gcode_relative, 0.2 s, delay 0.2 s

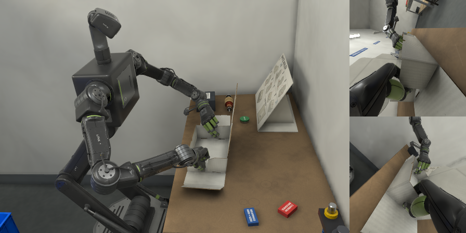R 425 -133 29, 27 21 -94, -3 98 21, 0, tips 16 41 123, 24 52 126, 6 52 126, -10 43 56, -22 41 51. L 463 116 39, 59 -26 -76, 7 96 -28, 0, tips 13 -41 123, 23 -52 126, 6 -53 125, -10 -43 55, -22 -42 51. Base. Camera 627 -1203 884, -23 85 -48, 97 20 -11

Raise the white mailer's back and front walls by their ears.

T1 G91 G1 X0.0 Y0.0 Z0.0 A0.0 B0.0 C0.0 S0.3
T2 G91 G1 X0.5 Y-1.1 Z-2.7 A0.3 B-2.4 C1.1 S0.0
T2 M100 (thumb) 1.3 0.7 0.7
